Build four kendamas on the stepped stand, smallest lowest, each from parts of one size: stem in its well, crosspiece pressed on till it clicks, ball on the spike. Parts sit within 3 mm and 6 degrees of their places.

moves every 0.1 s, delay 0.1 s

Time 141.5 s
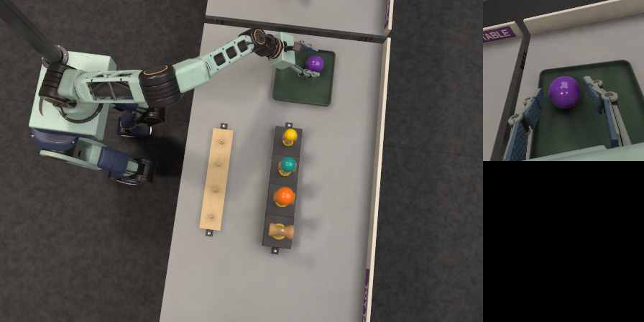C580 R560863399575566503504500400074e449775348

hold
hold
R500500500
R500500500500500500460
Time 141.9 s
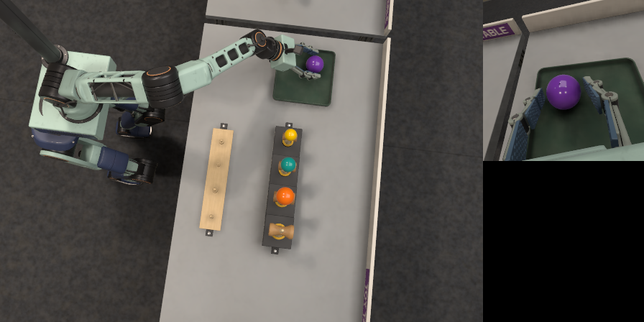C580 R561864399575566503505500400074e450776348

R500500500500500500460
R500500500500500500460
R500500500500500500460
R500500500500500500490
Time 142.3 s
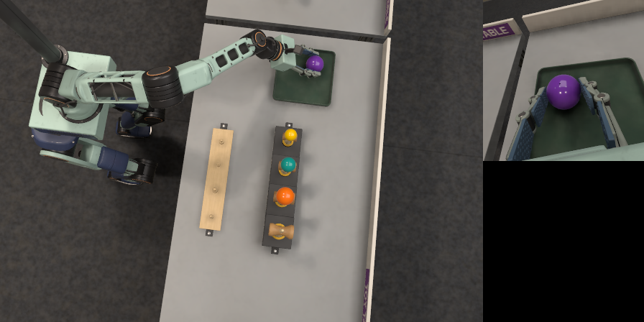C580 R561864399575566503505500400058e450776348

R500500500500500500490
R500498500500500500490
R500491500e498497498
R500481498e495491496
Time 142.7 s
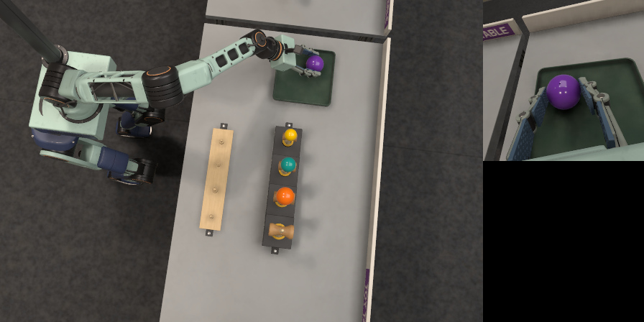C580 R561863399575566503505500400058e449775347

R497471488500501500500e489482492
R494464477500502500500e483475487
R491466465500504500500e480474482
R490470457500505500500
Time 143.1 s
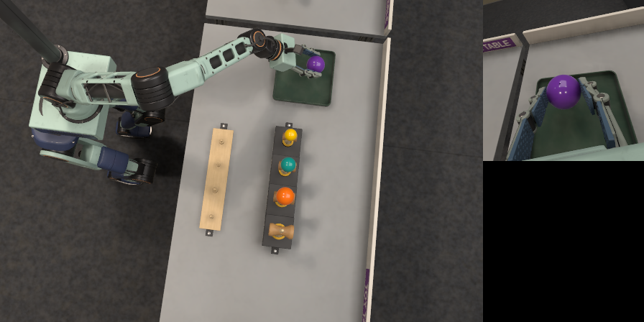C580 R558849390576565501501500400058e442766342

R490474453500505501500
R489474452500505501500
R489474453500505500500e474480480
R489475454500504500500
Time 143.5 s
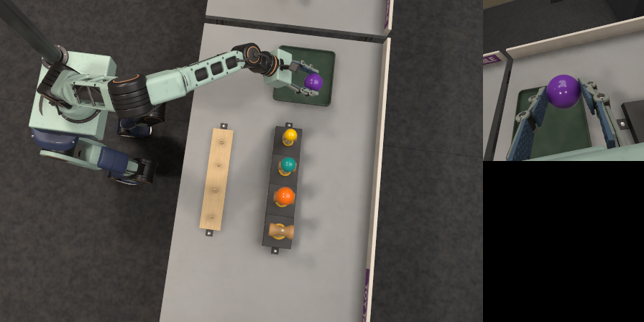C580 R553838369575566495494500400058e431755333

R489476452500505500500
R489476452500505500500
R489478452500505501500e476489485
R489479451500505501500e476491484
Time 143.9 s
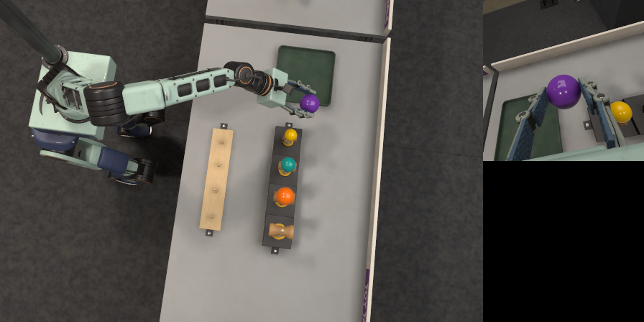C580 R548827348574566490487500401058e420749327

R488480450500505500500e477492485
R488480451500505500500e478493486
R489482451500505500500e480495486
R489482449499505500500e480497485
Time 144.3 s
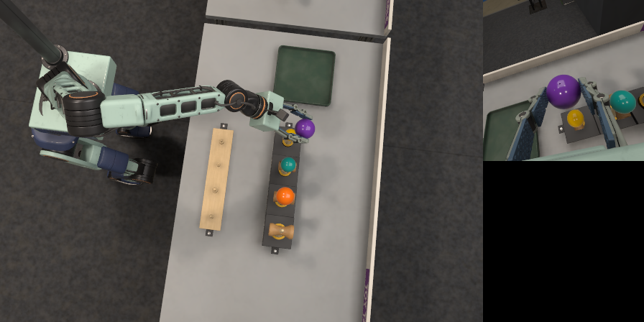C580 R542818324573566484479500402058e410746320

R488484450499505500500
R488484448500505500500
R488485448500505500500
R487487448500505500500
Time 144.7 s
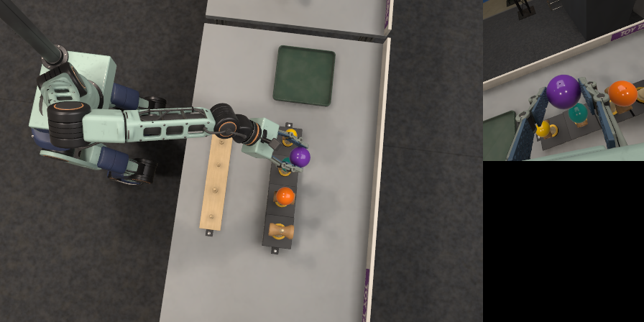C580 R537812304572567479473500404058e402746313

R487488448500505500500
R488489449500505500500e487509482
R488491447499505500500
R488493448499505500500
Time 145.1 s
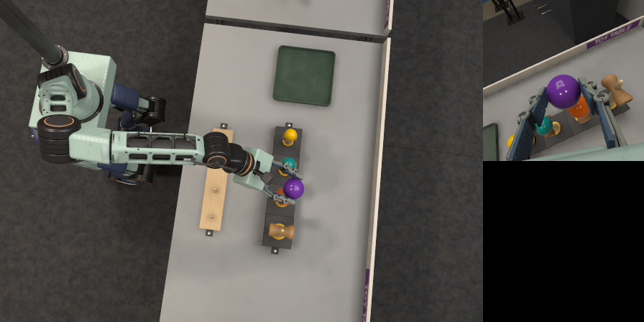C580 R532807281570567474466499406058e396749306

R488497450500505500500
R488501453500504500500
R491505464499503499500
R494507476499503499500
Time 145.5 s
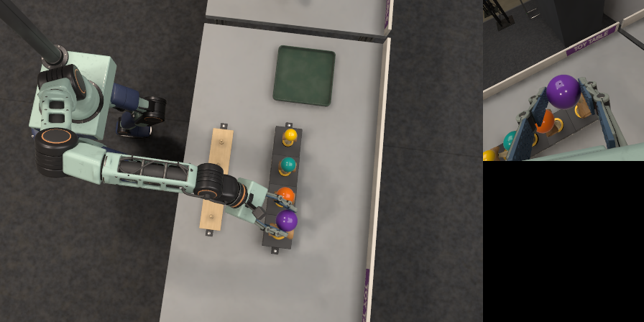C580 R527807262568567471461500408058e394754300

R497505489
hold
hold
hold
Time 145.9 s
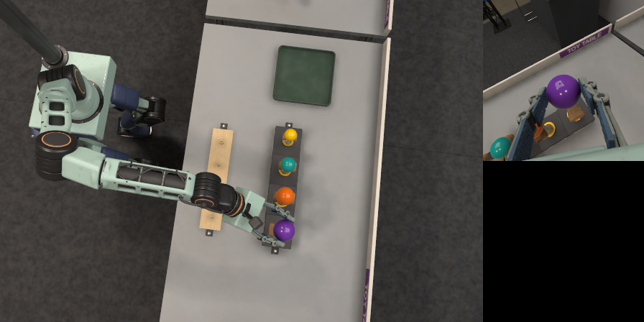C580 R526809259568566469459499409058e393754299

R500504500
R500507500
R500510500
R500512501
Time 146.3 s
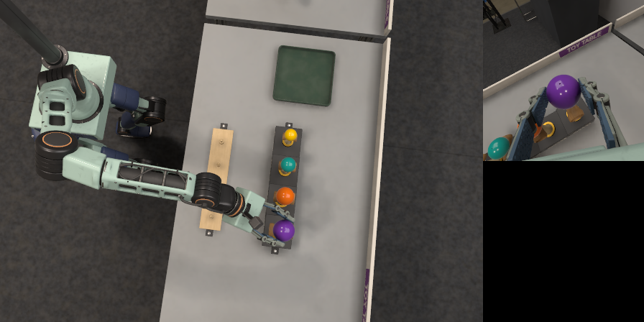C580 R526811259568566469459499409058e394754299

R500514501
R500515500
R500514500
R500513501e501505495
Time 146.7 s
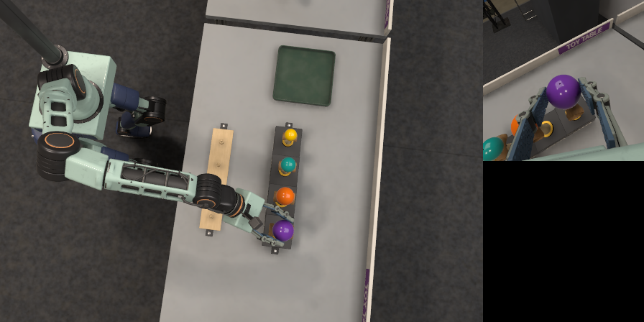C580 R526818259568566469459499409058e395755299

R500507501e500504496
Re500501499
hold
hold
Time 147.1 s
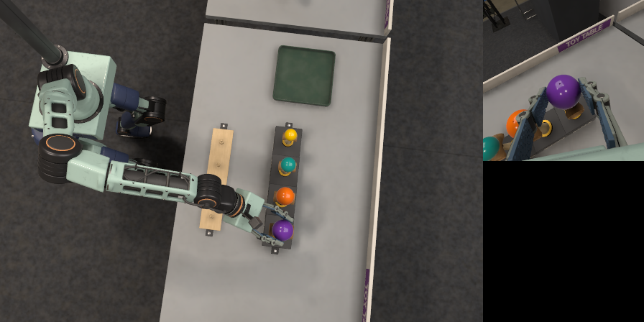C580 R526820259568566469459499409058e395756298

R500501500501500500516
hold
hold
hold
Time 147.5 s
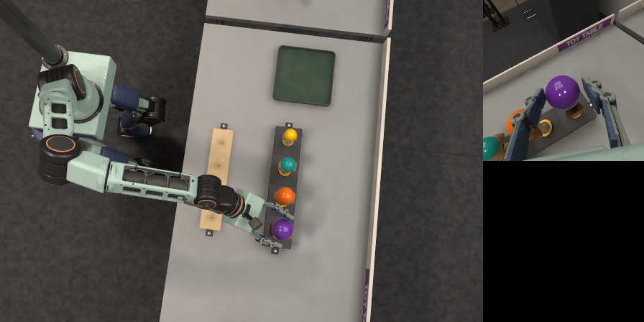C580 R526820259568566469459500409074e395757297

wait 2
R500500500500500500460
R500500500500500500460
R500500500500500500460
R500500500500500500460
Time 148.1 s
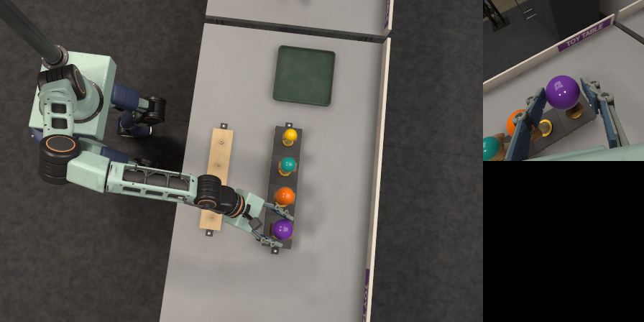C580 R526820259568566469459500409059e394757297

R500500500500500500490
R500500499500500500490
R500500499500500500490
hold
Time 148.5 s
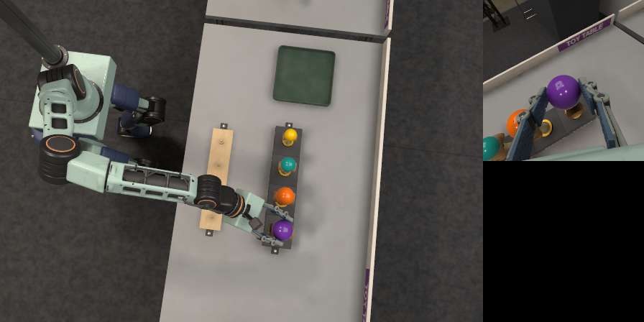C580 R526820259568566469459500409058e394757297

hold
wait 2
R500499500502500501500
R500498499504500501500
R500498499504500500500
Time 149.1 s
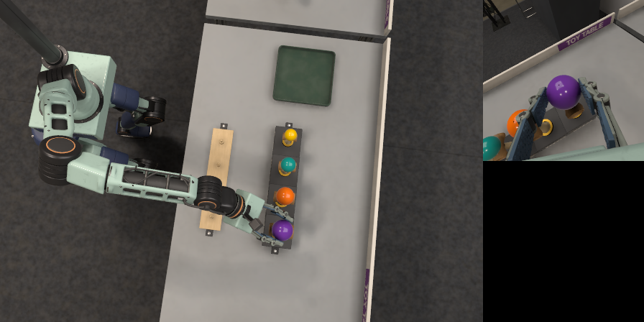C580 R526819259567568471459502409058e394758296

R500499499503500500500
R501500500502500500500
R500502500
R500501500
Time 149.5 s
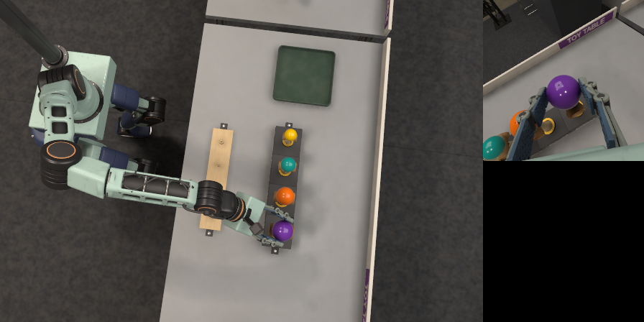C580 R526820258568569474459505409058e394760295

hold
hold
hold
R500500500500500500516
hold
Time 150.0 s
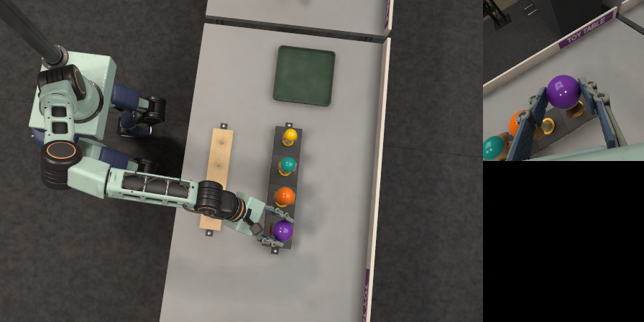C580 R526820258568569474459505409060e394760295

hold
hold
hold
hold
R494496503
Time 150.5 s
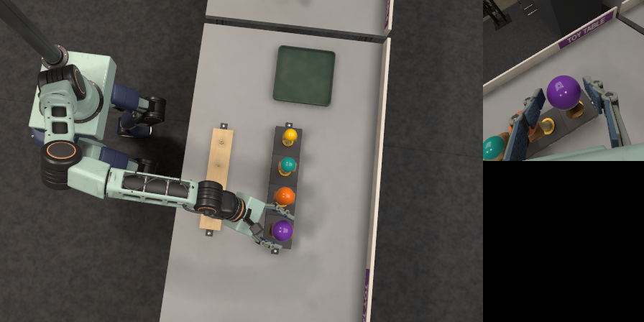C580 R526820258568569474459505409074e394760295

R486491506
R476483510
R470479514
R466477516
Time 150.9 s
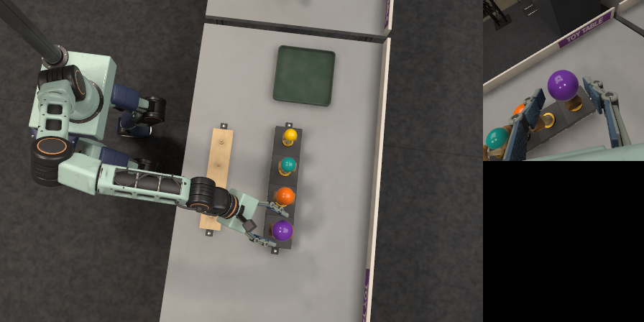C580 R519815262568569473459505409074e385752299

R468478515
R474483511
R483489508
R492495504
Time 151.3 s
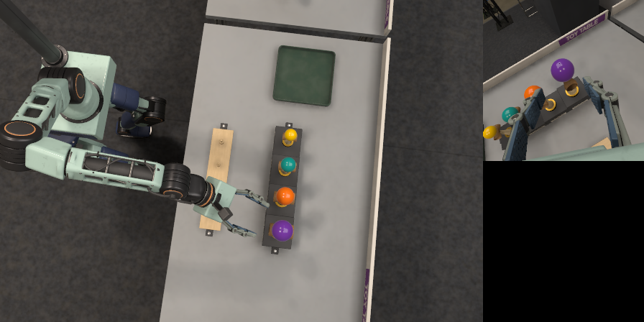C580 R506806267568569473459505409074e374745305

hold
hold
hold
hold
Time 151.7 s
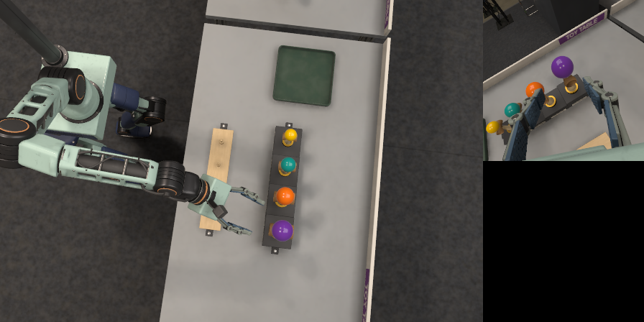C580 R505806268567569473459505409074e373745305

hold
hold
hold
hold
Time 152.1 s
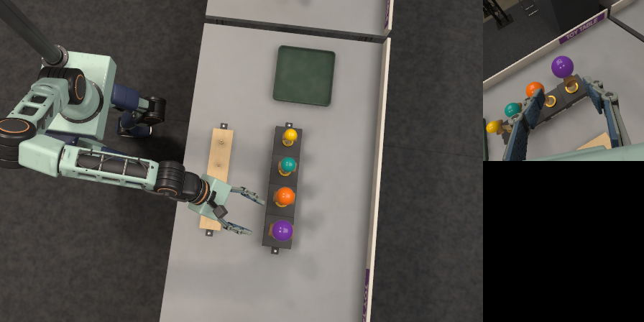C580 R505806268567569474459505409074e373745305

hold
hold
hold
hold
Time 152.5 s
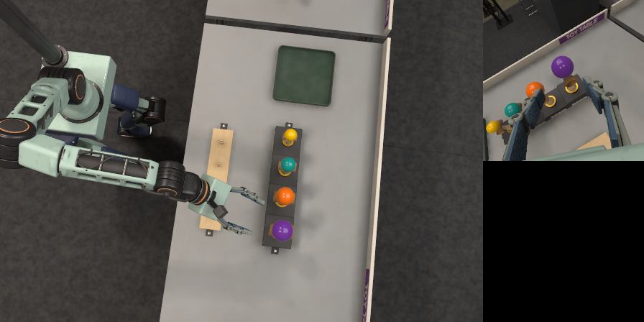C580 R505806268567569474459505409074e373745304

done
